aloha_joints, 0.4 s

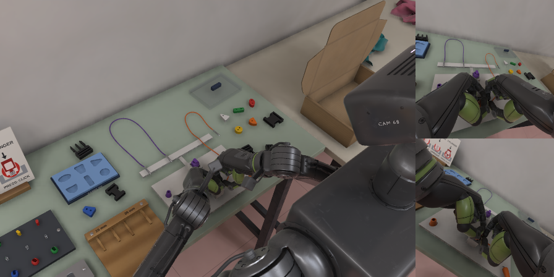R joints 15 18 -49 131 -5 -89 50, 377 -18 36, 14 18 -97, 98 11 16, 0, tips 17 36 107, 19 52 108, 7 46 62, -10 43 56, -22 42 51. L joints 31 43 -62 127 27 -47 99, 375 -6 52, -10 -79 -61, -99 0 16, 0, tips 17 -41 105, 19 -51 108, 6 -45 63, -10 -43 56, -22 -42 50. Torso joints 392. Base. Camera -49 461 901, 48 -47 -74, -63 -77 8
[0.537, 0.756, -1.083, 2.212, 0.466, -0.827, 1.720, 0.00, 0.017, -0.041, 0.105, 0.019, -0.051, 0.108, 0.006, -0.045, 0.063, -0.010, -0.043, 0.056, -0.022, -0.042, 0.050, 0.255, 0.310, -0.858, 2.293, -0.091, -1.549, 0.875, 0.00, 0.017, 0.036, 0.107, 0.019, 0.052, 0.108, 0.007, 0.046, 0.062, -0.010, 0.043, 0.056, -0.022, 0.042, 0.051, 0.392, 0.000, 0.000, 0.000]

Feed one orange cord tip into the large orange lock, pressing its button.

[0.535, 0.755, -1.084, 2.211, 0.464, -0.826, 1.720, 0.00, 0.018, -0.046, 0.103, 0.020, -0.045, 0.104, 0.006, -0.045, 0.063, -0.010, -0.043, 0.056, -0.022, -0.042, 0.050, 0.255, 0.310, -0.858, 2.293, -0.091, -1.549, 0.875, 0.10, 0.017, 0.030, 0.107, 0.018, 0.062, 0.108, 0.007, 0.045, 0.065, -0.010, 0.042, 0.059, -0.022, 0.041, 0.053, 0.392, 0.000, 0.000, 0.000]
